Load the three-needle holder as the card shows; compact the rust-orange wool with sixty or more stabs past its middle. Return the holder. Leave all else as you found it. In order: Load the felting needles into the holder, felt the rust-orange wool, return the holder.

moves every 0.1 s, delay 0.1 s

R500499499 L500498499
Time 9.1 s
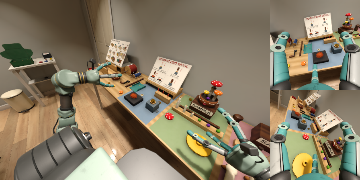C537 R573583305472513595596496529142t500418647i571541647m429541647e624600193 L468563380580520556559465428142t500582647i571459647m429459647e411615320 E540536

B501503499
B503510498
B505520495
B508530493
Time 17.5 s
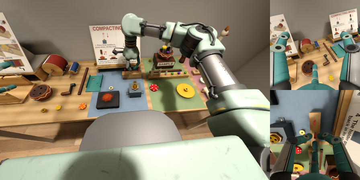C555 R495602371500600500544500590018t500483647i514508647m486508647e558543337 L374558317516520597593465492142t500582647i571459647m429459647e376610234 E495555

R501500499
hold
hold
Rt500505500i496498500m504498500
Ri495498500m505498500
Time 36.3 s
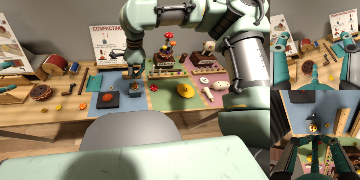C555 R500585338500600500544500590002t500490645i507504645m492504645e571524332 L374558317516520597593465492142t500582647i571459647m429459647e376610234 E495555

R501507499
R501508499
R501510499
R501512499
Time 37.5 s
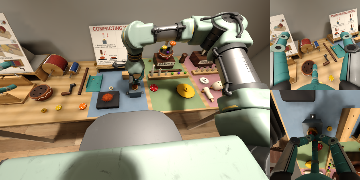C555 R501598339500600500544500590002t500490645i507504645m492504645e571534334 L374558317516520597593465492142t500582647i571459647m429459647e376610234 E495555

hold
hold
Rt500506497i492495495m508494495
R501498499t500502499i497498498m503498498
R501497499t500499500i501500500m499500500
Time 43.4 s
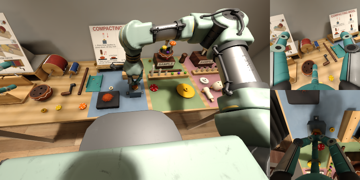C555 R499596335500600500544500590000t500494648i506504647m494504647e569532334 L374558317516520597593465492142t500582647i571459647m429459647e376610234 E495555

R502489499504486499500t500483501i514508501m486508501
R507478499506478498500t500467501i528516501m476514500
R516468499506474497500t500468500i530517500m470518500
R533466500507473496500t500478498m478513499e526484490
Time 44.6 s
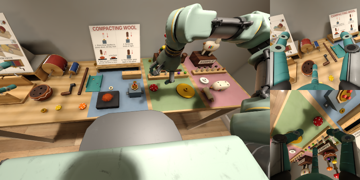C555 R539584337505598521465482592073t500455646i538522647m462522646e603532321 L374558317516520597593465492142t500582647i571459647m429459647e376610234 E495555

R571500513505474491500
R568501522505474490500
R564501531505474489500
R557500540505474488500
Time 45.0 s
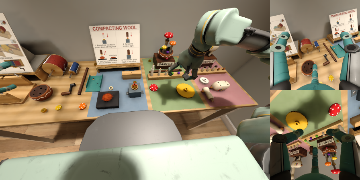C555 R562584342507596528438482576073t500455646i538522647m462522646e621542307 L373558317516520597593465492142t500582647i571459647m429459647e376610234 E495555

R550500548505474488500
R542500555505474488500
R535500560505474487500
R529500564505474487500
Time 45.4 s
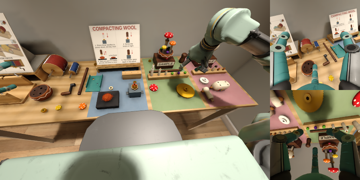C555 R578584359510593536417488554073t500455646i538522647m462522646e628550300 L373558317516520597593465492142t500582647i571459647m429459647e376610234 E495555

R524499566505474486500e481528521
R522500567505474486500e477527524
R521502567505475485500
R523507566505475485500
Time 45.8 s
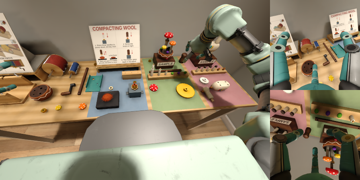C555 R587584380512589543404500527073t500455646i538522647m462522646e623558305 L373558317516520597593465492142t500582647i571459647m429459647e376610234 E495555

R524512564505475485500
R525519557505476484500
R524525550504476483500
R520524538504480485500
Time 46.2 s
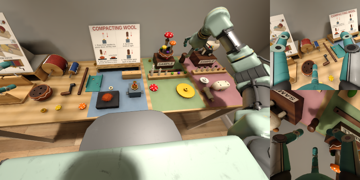C555 R596589401514585550401516500073t500455646i538522647m462522646e615565312 L374557317516520597593465492142t500582647i571459647m429459647e376610234 E495555

R514519527503485489500
R508512516503491494500
hold
hold
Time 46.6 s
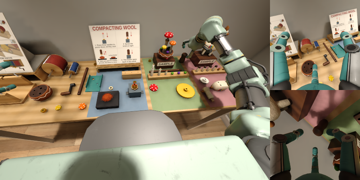C555 R601595410515582555405528485073t500455646i538522647m462522646e612569314 L374557317516520597593465492142t500582647i571459647m429459647e376610234 E495555

hold
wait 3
R499499499
hold
R499498499
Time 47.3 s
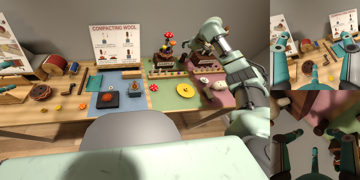C555 R601596411515582556405528484073t500455646i538522647m462522646e612570314 L373557317516520597593465492142t500582647i571459647m429459647e376610234 E495555

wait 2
R499504500
R499511502
R499522506
R500529509
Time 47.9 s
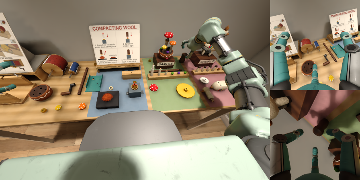C555 R600597411515582556405528484073t500455646i538522647m462522646e611571314 L374557317516520597593465492142t500582647i571459647m429459647e376610234 E495555

R501532510
R503530508
R502525506
R502518504
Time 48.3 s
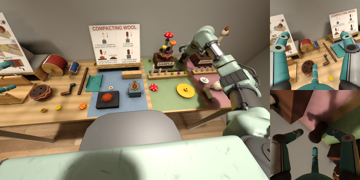C555 R601607414515582555405528484073t500455646i538522647m462522646e609575315 L374557317516520597593465492142t500582647i571459647m429459647e376610234 E495555

R502511502
hold
hold
R500499499
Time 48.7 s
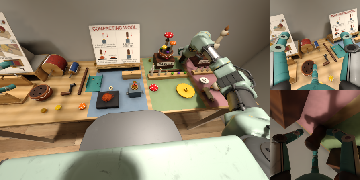C555 R601612416515582555405528484073t500455646i538522647m462522646e607577315 L374557317516520597593465492142t500582647i571459647m429459647e376610234 E495555

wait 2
Rt500505500i496498500m504497500
hold
Rt500505500i496497500m504497500
Rt500505500i495497500m504498500
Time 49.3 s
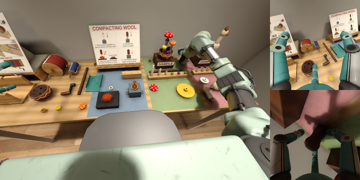C555 R601612416515582556405528484067t500459646i536521647m464520647e607577315 L374557317516520597593465492142t500582647i571459647m429459647e376610234 E495555

Rt500505500m504498500
Rt500505500i495498500m504498500
Rt500505500i495497500m504498500
Rt500505500i495497500m504498500
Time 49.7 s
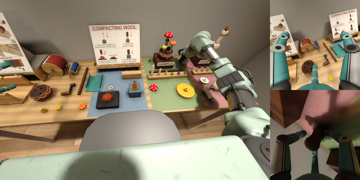C555 R601612416515582556405528484056t500465646i531518647m469518647e607577315 L374557317516520597593465492142t500582647i571459647m429459647e376610234 E495555

Rt500505500i495497500m504498500
Rt500505500i495497500m504498500
Rt500505500i495497500m504497500
Rt500500501i499500500m501499500
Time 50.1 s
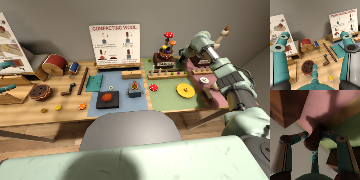C555 R601612416515582556405528484044t500471647i526515647m473516647e607577315 L374557317516520597593465492142t500582647i571459647m429459647e376610234 E495555

Rt500509496i488493494m512493495
Rt500519491i476486486m524486487
Rt500520491i477486487m524486487
Rt500515494i483490492m517490492
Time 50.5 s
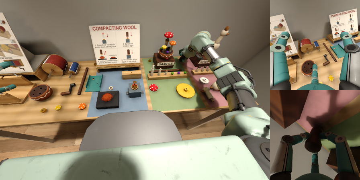C555 R601612416515582555405528484031t500476645i519511644m479512644e607577315 L374557317516520597593465492142t500582647i571459647m429459647e376610234 E495555

R500495499500498498500t500514494
R500488499499495496500m517489492
R500476499498492494500
R500462499498490493500
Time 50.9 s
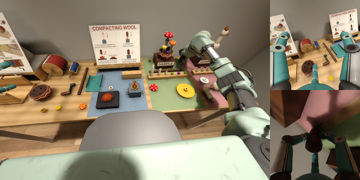C555 R601612416516582556406530482030t500477645i519511645m480512644e607576315 L373557317516520597593465492142t500582647i571459647m429459647e376610234 E495555

R500448498498489493500
R500437497498489493500
R498436488497489493500
R495444472496489493500t500517492i481488489m520487489
